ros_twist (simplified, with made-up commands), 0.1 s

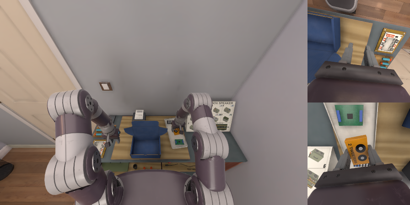R 488 -187 84, 8 2 -100, -20 98 0, 51. L 345 267 172, -2 0 -100, 1 100 0, 36. Base. Camera 26 1 856, 72 0 -70, 0 -100 0

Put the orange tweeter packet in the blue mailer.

right_twist: {linear: {x: -0.157, y: -0.037, z: 0.141}, angular: {x: 0.00, y: 0.14, z: -0.12}}
right_gripper: {position: 0.049}
left_twist: {linear: {x: 0.000, y: 0.000, z: 0.000}, angular: {x: 0.00, y: 0.00, z: 0.00}}
left_gripper: {position: 0.036}
cmd_vel: {linear: {x: 0.000, y: 0.000}, angular: {z: 0.00}}
